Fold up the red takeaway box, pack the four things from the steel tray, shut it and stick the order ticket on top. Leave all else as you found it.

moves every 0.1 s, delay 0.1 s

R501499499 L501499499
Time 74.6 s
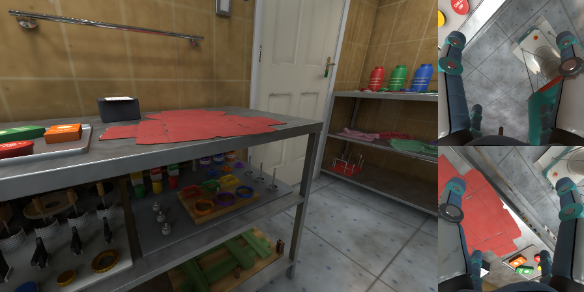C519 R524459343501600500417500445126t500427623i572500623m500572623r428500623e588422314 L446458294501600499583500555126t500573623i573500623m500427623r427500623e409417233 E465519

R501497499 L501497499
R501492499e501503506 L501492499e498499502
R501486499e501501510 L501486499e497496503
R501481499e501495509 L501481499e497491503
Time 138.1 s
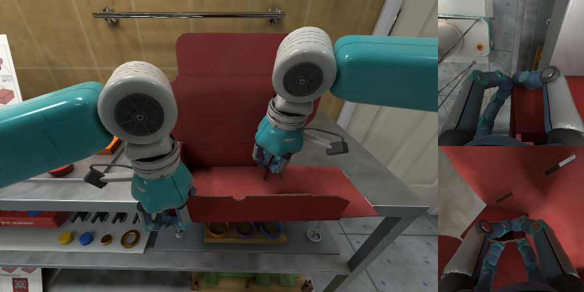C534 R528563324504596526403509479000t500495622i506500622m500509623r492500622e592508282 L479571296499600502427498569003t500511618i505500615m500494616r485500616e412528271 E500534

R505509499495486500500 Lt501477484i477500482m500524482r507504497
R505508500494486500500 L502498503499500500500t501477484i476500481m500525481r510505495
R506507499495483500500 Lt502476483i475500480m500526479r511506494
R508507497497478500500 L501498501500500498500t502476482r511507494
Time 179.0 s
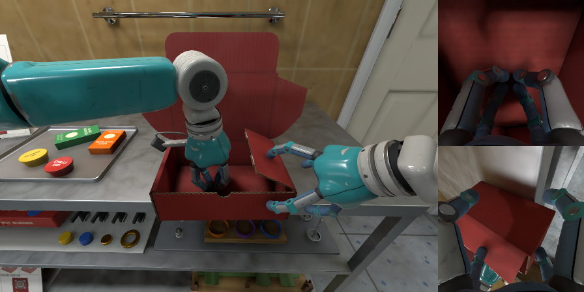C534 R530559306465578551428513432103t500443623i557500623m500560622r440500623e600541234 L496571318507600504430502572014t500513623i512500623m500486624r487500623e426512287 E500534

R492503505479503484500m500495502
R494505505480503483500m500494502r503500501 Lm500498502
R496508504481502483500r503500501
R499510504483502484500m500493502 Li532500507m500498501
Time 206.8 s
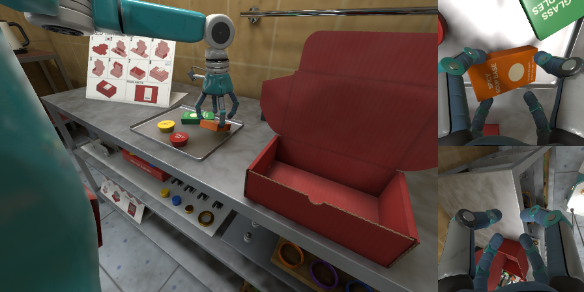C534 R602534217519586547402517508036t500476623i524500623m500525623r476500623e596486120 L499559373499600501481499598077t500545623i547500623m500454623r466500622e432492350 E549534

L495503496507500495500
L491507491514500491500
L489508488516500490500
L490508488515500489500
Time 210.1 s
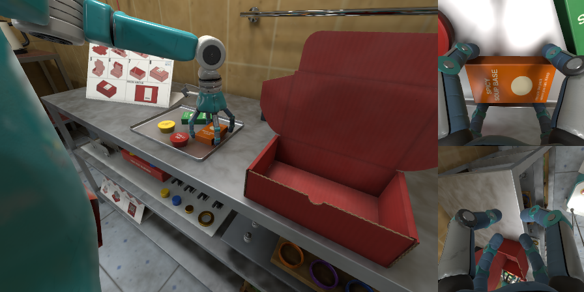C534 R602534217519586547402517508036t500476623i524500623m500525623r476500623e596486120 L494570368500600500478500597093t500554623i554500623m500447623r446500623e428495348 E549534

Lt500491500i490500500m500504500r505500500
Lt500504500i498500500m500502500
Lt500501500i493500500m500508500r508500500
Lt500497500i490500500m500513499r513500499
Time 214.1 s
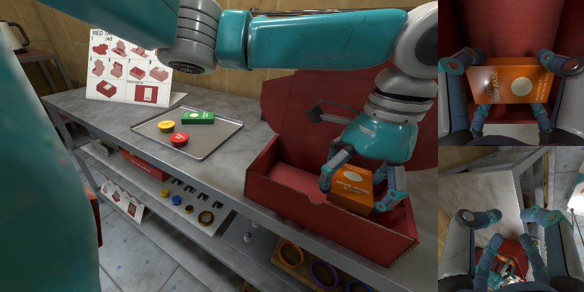C534 R602534217519586547402517508036t500476623i524500623m500525623r476500623e596486120 L554563303500600500484500599081t500548623i547500623m500454623r454500623e487508331 E549534

L499516500t500497500i495502500m501504500r504502500
Lt500499500i499500500m500500501r500500501
Lt500502500i501500500m500499500r499500500
Lt500503500i503500500m500497500r497500500
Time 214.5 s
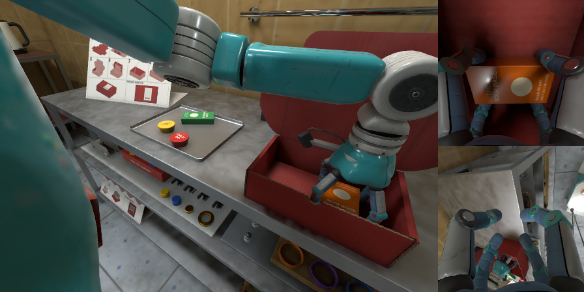C534 R602534217519586547402517508036t500476623i524500623m500525623r476500623e596486120 L554570303500600500484500599083t500549623i548500623m500452623r453500623e487510330 E549534

Lt500504500i504500500m500496500r496500500
Lt500505500i505500500m500494500r493500500
Lt500503500
Lt500501500m500497500r497500500
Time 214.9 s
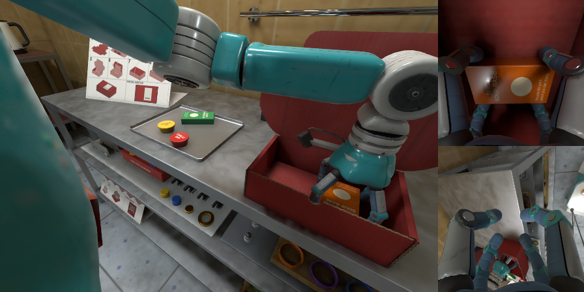C534 R602534217519586547402517508036t500476623i524500623m500525623r476500623e596486120 L554570303500600500484500599093t500554623i553500623m500448623r448500623e487510330 E549534

Li501500500
hold
hold
hold
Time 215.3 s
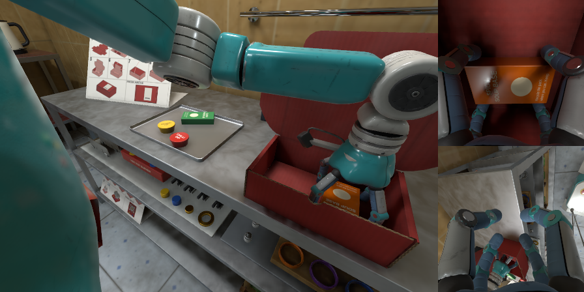C534 R602534217519586547402517508036t500476623i524500623m500525623r476500623e596486120 L554570303500600500484500599095t500554623i554500623m500446623r446500623e487510330 E549534

L500481499
L500462499
L499453500501500501500
L495454501t500504500i504500500m500496500r495500500
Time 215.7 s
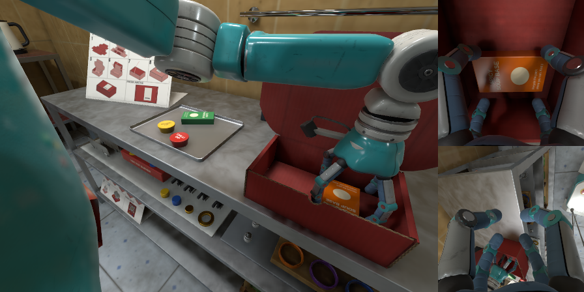C534 R602534217519586547402517508036t500476623i524500623m500525623r476500623e596486120 L554559303500600500484500599095t500554623i554500623m500446623r446500623e488504332 E549534

L482468506500497500500t500508500i508500500m500492500r492500500
L467484511500494500500t500507500
L456494516500492500500
L452497518500491500500
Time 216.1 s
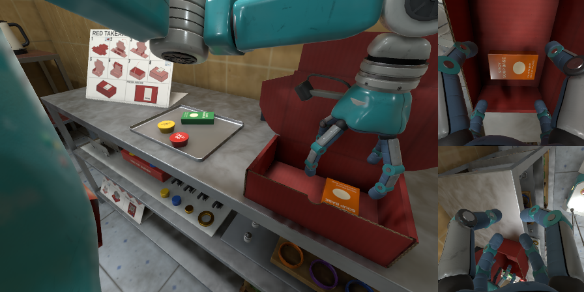C534 R602534217519586547402517508036t500476623i524500623m500525623r476500623e596486120 L545548307500600501478499598108t500561623i561500623m500439624r439500624e478502340 E549534

L451497520499491500500
L452497523499491500500
L454497526500491500500
L456497529500491500500
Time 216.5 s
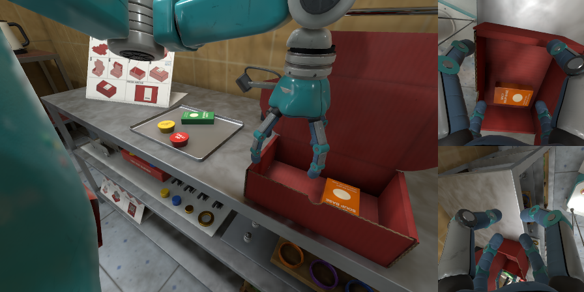C534 R602534217519586547402517508036t500476623i524500623m500525623r476500623e596486120 L524547317501600500465500594110t500562623i561500623m500438624r439500624e455500347 E549534

L458498532500491501500
L461498535500491501500
L465499539500492500500
L468500542500492500500
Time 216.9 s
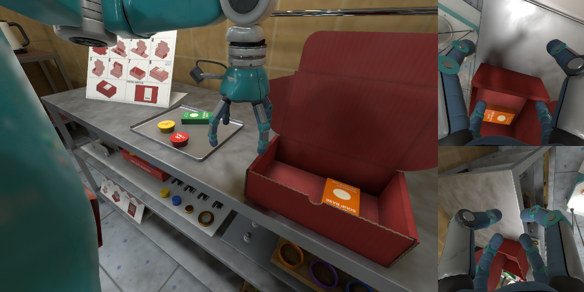C534 R602534217519586547402517508036t500476623i524500623m500525623r476500623e596486120 L506547332500600500452500588110t500562623i561500623m500438624r439500624e434493350 E549534

L471501543500492500500
L473501545500492500500
L475501547500493500500
L477502547501493500500
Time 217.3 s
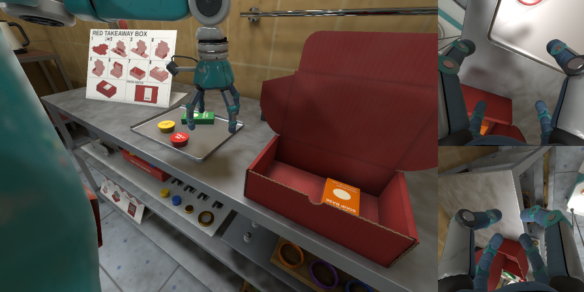C534 R602534217519586547402517508036t500476623i524500623m500525623r476500623e596486120 L494548352500600500442500581110t500562623i561500623m500438624r439500624e421486348 E549534

L479503548501493500500
L479502548500493500500
L480502548500494500500
L480502549500494501500
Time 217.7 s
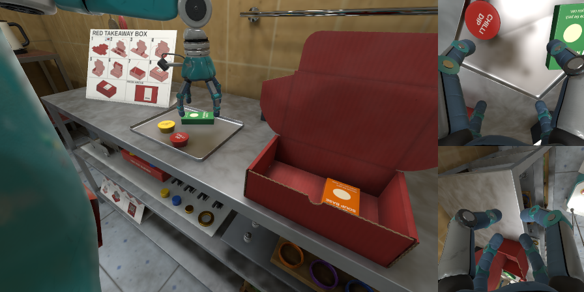C534 R602534217519586547402517508036t500476623i524500623m500525623r476500623e596486120 L485549374500600500434500575110t500562623i561500623m500438624r439500624e418484348 E549534

L482502549501493500500
L483502545501494500500
L489501527
L496500509
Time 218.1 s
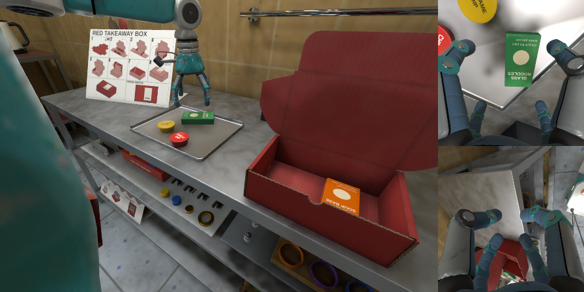C534 R602534217519586547402517508036t500476623i524500623m500525623r476500623e596486120 L478551394500600500427500569110t500562623i561500623m500438624r439500624e423485349 E549534

L499499500
L499499499500499500500
L500502499t500495500i496500500m500503500r503500500
L505515499500502500500t500494500i495500500m500504500r504500500
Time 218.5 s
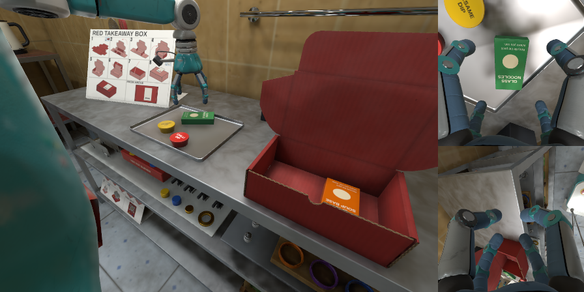C534 R602534217519586547402517508036t500476623i524500623m500525623r476500623e596486120 L477551395500600500427500568110t500561623i561500623m500438624r439500624e423486349 E549534

L510528500500505500500i495500500
L509531500500504500500i496500500m500504500r504500500
L505527500501502500500i497500500m500504500r504500500
L501522499501501500500t500499500
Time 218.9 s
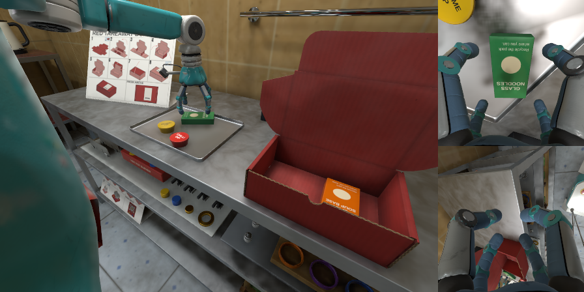C534 R602534217519586547402517508036t500476623i524500623m500525623r476500623e596486120 L481563394500600500430500572100t500556623i556500623m500443623r443500623e428493348 E549534

L500518499t500500501i496500500m500503500r503500500
L500511500t500495500i489500500m500509500r509500500
Lt500500499i498500500m500502500r502500500
Lt500500499i503500500m500499500r498500500
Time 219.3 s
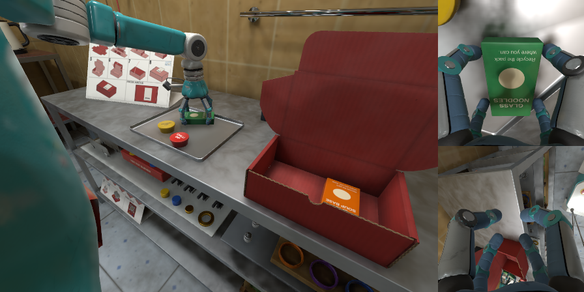C534 R602534217519586547402517508036t500476623i524500623m500525623r476500623e596486120 L481570394499600500431500572091t500553624i550500623m500449623r449500623e429496348 E549534

Lt500499500i496500500m500503500r503500500
Lt500489500i495500500m500506500
Lt500488500i495500500m500510500r510500500
Lt500499500i495500500m500499500r500500499
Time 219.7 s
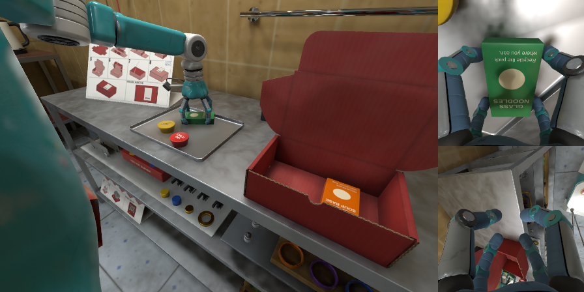C534 R602534217519586547402517508036t500476623i524500623m500525623r476500623e596486120 L481570394500600500431499572085t500549623i548500623m500451623r451500623e429496348 E549534

Lt500501500i494500500m500505500r504500500
Lt500496500i488500499m500510499r509500499
L499497499t500493500i487500499m500513499r512500500
L499491499m500511499
L500483500i489500499m500510499r511500499
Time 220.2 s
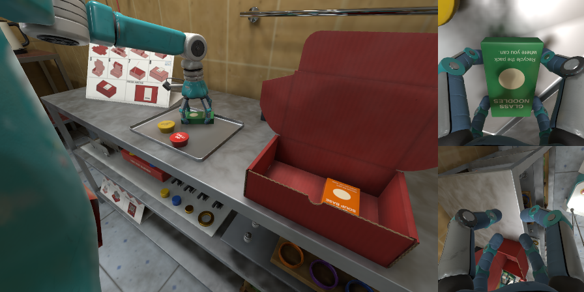C534 R602534217519586547402517508036t500476623i524500623m500525623r476500623e596486120 L481568394500600500431500572082t500549623i546500623m500453623r453500623e429495348 E549534

L500474500
L499470499
L499479499
hold
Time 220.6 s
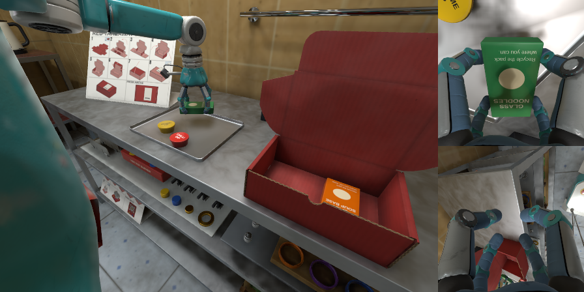C534 R602534217519586547402517508036t500476623i524500623m500525623r476500623e596486120 L481558394500600500431499572082t500549623i546500623m500453623r453500623e426490349 E549534

hold
hold
L506490480500496500500
L512481460500491500500
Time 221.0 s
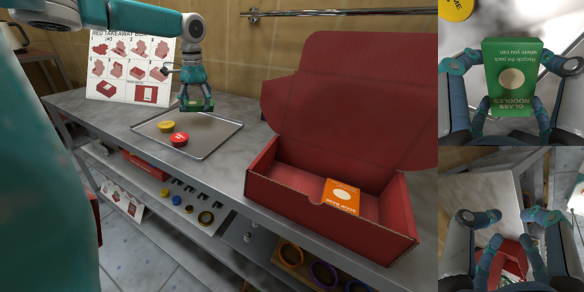C535 R602534217519586547402517508036t500476623i524500623m500525623r476500623e596486120 L482557391500600500429500571082t500549623i546500623m500453623r453500623e425489349 E549534

L513478453500488500500
L514480453499488499500e490489499
L515481454499488499500
L517481454499488500500
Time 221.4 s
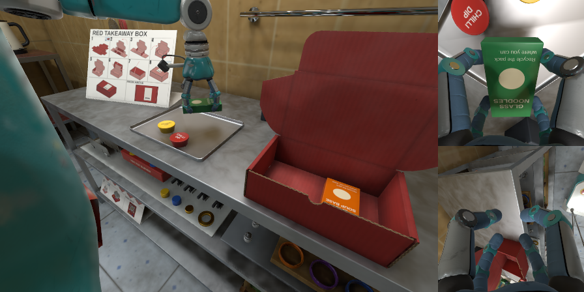C534 R602534217519586547402517508036t500476623i524500623m500525623r476500623e596486120 L488548371500600500418500557082t500549623i546500623m500453623r453500623e420485348 E549534

L518482454499487500500
L520483454499487499500
L522485455499486499500
L525488456499485500500
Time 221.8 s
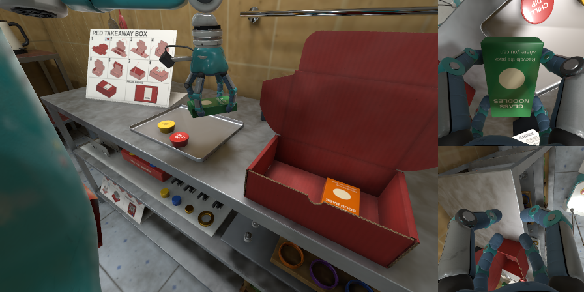C534 R602534217519586547402517508036t500476623i524500623m500525623r476500623e596486120 L497541350500600500408500540082t500549623i546500623m500453623r453500623e424486349 E549534

L528492457499485500500
L531495459500484500500
L534499462500484500500
L538502465499484500500
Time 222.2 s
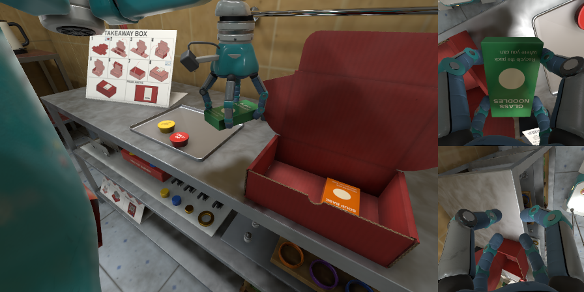C534 R602534217519586547402517508036t500476623i524500623m500525623r476500623e596486120 L510539332500600501401500517082t500549623i546500623m500453623r453500623e440494350 E549534

L540506468499483500500e549510497
L541509471499483499500e547505495
L542510474499484499500e547511489
L540512477499486500500
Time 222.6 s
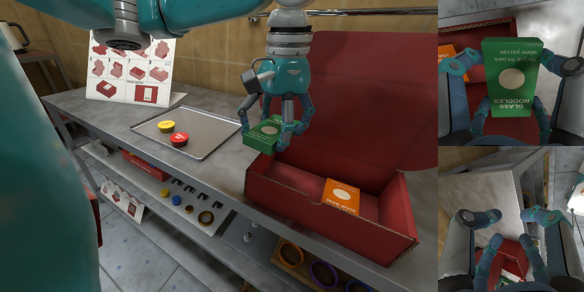C534 R602534217519586547402517508036t500476623i524500623m500525623r476500623e596486120 L528544319500600500400500492082t500549623i546500623m500453623r453500623e462499347 E549534

L528523484500490500500
L515534492500494499500
L504543497
L499545500
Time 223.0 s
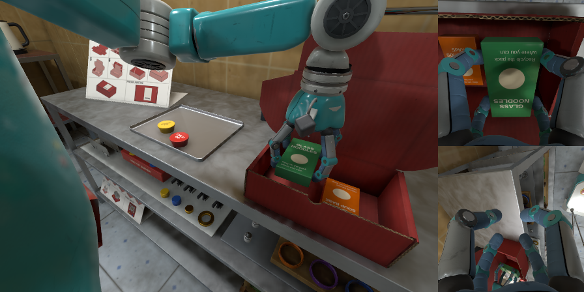C534 R602534217519586547402517508036t500476623i524500623m500525623r476500623e596486120 L536558314500600499402500482082t500549623i546500623m500453623r453500623e469507341 E549534

L499536500
L500522500501500500500t500495500i492501500m500507500r508501500
L499510500t500498500i497500500m500502500r503500500
L499502500t500501500i501500500m500499500r499500500
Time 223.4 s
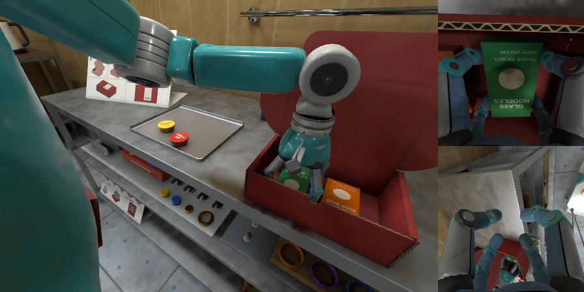C534 R602534217519586547402517508036t500476623i524500623m500525623r476500623e596486120 L536570314500600500402500482082t500549623i546500623m500453623r452500623e468512338 E549534

Lt500502500i502500500m500498500r498500500
Lt500504500i503500500m500497500r497500500
Lt500505500i504500500m500496500r496500500
Li506500500m500495500r495500500
Lt500501500r497500500
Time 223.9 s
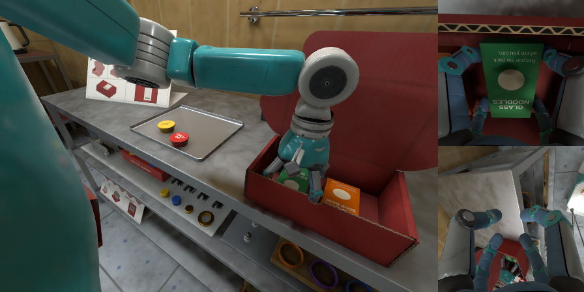C534 R602534217519586547402517508036t500476623i524500623m500525623r476500623e596486120 L536570315500600500402500482093t500554624i552500623m500447623r447500623e468512338 E549534

Li503500500m500498500
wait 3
L500480500
L500462500500501499500t500495500i497500500m500503500r504500500
L499453500t500487500i489500500m500511500r512500500
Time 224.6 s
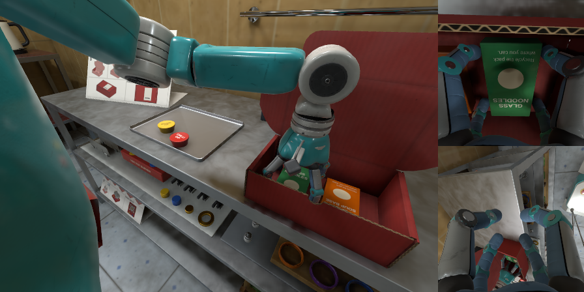C534 R602534217519586547402517508036t500476623i524500623m500525623r476500623e596486120 L536564315500600500402500482094t500553623i554500623m500446623r447500623e468509340 E549534

L496454500i489500500m500511500
L484467505i489500500m500511500r512500500
L469483512500499501500m500506500r505500500
L457492517t500496500i495500500m500505500r505500500
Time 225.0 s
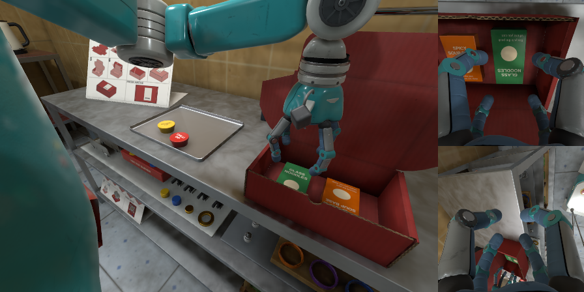C534 R602534217519586547402517508036t500476623i524500623m500525623r476500623e595486120 L531548317500600500402500483070t500541624i542500623m500458623r459500623e462503345 E549534

L453495519500499500500t500496500i495500500m500505500r504500500
L452497521t500496499i494500499m500506499r507500499
L452497522500499500500t500498500i497500500m500503500r502500500
L453498523t500499500i499500500m500501500
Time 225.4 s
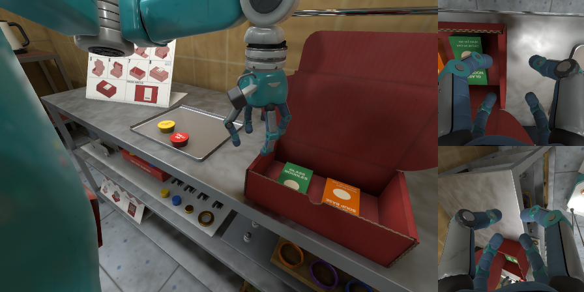C534 R602534217519586547402517508036t500476623i524500623m500525623r476500623e596486120 L511547326500600500402500481060t500537623i537500623m500463623r464500623e439498349 E549534

L454500525500499500500
L455501527
L456502527500498501500e454468492
L457504528e460466490
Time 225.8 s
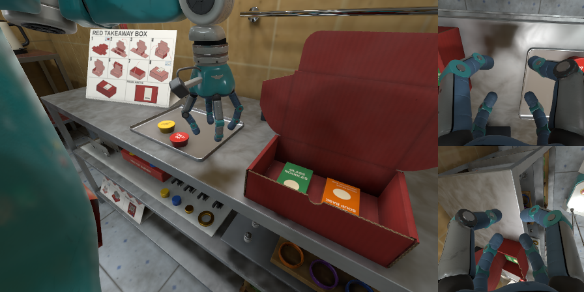C534 R602534217519586547402517508036t500476623i524500623m500525623r476500623e596486120 L491547338501600500402501479059t500536623i536500623m500464623r464500623e417486347 E549534

L458505530500499500500
L458507531500499500500
L461506529
L476503518
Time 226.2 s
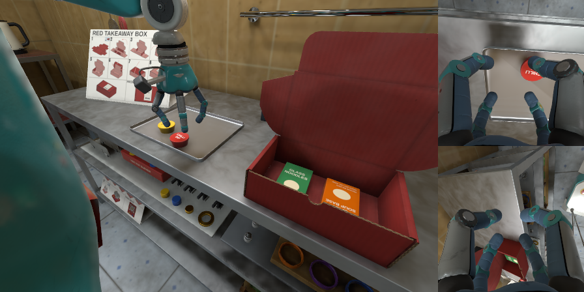C534 R602534217519586547402517508036t500476623i524500623m500525623r476500623e596486120 L473550351500600500403500477059t500536623i536500623m500464623r464500623e404471342 E549534

hold
hold
hold
hold
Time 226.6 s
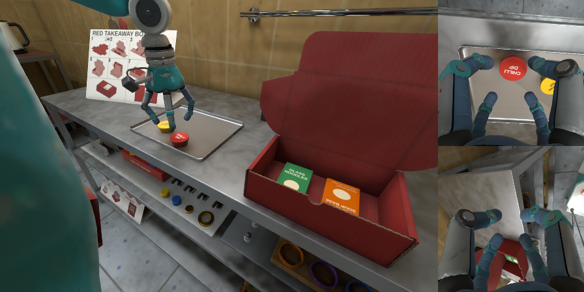C534 R602534217519586547402517508036t500476623i524500623m500525623r476500623e596486120 L469551354500600500403500477059t500536623i536500623m500464623r464500623e403470341 E549534

hold
L502514507500499500500t500501500i501500500m500499500r499500500
L504529514
L504530513
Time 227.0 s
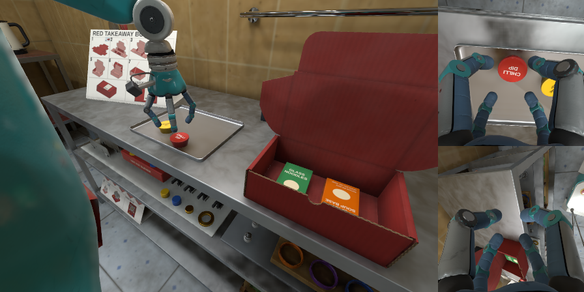C534 R602534217519586547402517508036t500476623i524500623m500525623r476500623e596486120 L470557357500600500403500476060t500537623i537500623m500463623r463500623e405476342 E549534

L502524507r499500500
L501520502
L499519500
L499511500
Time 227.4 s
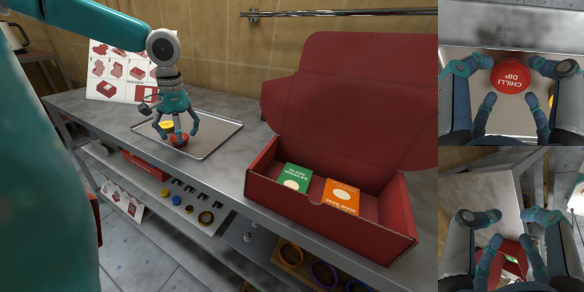C534 R602534217519586547402517508036t500476623i524500623m500525623r476500623e596486120 L471568359500600500403500477061t500537623i537500623m500463623r463500623e407484342 E549534

hold
hold
Lt500496500i496500500m500504500r504500500
Lt500489500i488500500m500512500r512500500
Lt500496499i494500499m500506499r506500499
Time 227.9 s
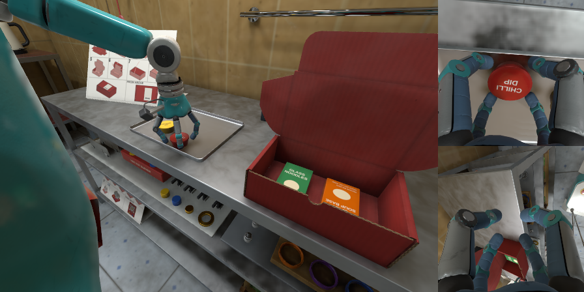C534 R602534217519586547402517508036t500476623i524500623m500525623r476500623e596486120 L471569359500600500403500477057t500534623i536500623m500464623r464500623e407485342 E549534

L500499500t500493498i489500497m500512497r511500497
L500498500t500493497i489500496m500512496r511500496
L500491500i490500497m500510497r510500497
L500483500m500510497
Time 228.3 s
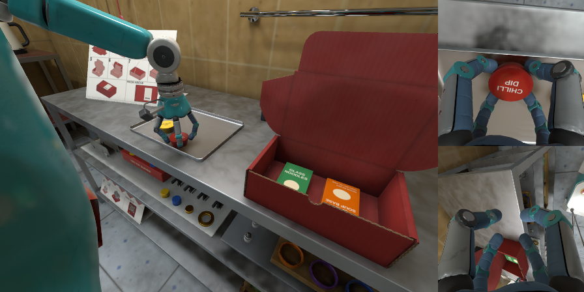C534 R602534217519586547402517508036t500476623i524500623m500525623r476500623e596486120 L471568359500600500403500476048t500530622i531500623m500469623r469500623e406484342 E549534

L500474499
L499470499
L500480499
L500493500
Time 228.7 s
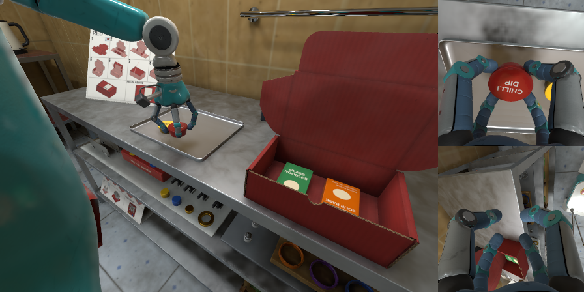C534 R602534217519586547402517508036t500476623i524500623m500525623r476500623e596486120 L471558359500600500403500476048t500530622i531500623m500469623r469500623e405477342 E549534

hold
hold
L516494485
L534489470
